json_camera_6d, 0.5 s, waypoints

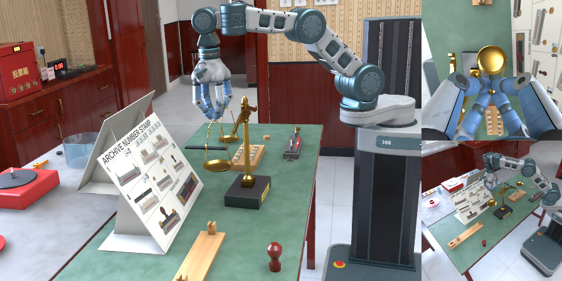R 9 -80 1316, 8 94 32, -43 -26 86, 7, tips 0 -13 156, 13 0 157, 0 13 157, -13 0 156. Base. Camera 1413, -7 -94 -33
{"arm": {"position": [0.009, -0.080, 1.316], "rotation": [-0.899, 0.205, -0.388, -0.432, -0.258, 0.864], "gripper": 0.007, "thumb": [0.000, -0.013, 0.156], "index": [0.013, 0.000, 0.157], "middle": [0.000, 0.013, 0.157], "ring": [-0.013, 0.000, 0.156]}, "base": [0.000, 0.000, 0.000]}

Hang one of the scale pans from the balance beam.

{"arm": {"position": [0.038, -0.051, 1.226], "rotation": [-0.902, 0.204, -0.381, -0.426, -0.260, 0.867], "gripper": 0.000, "thumb": [0.000, -0.005, 0.152], "index": [-0.001, 0.000, 0.149], "middle": [0.000, -0.001, 0.149], "ring": [-0.001, 0.000, 0.150]}, "base": [0.000, 0.000, 0.000]}
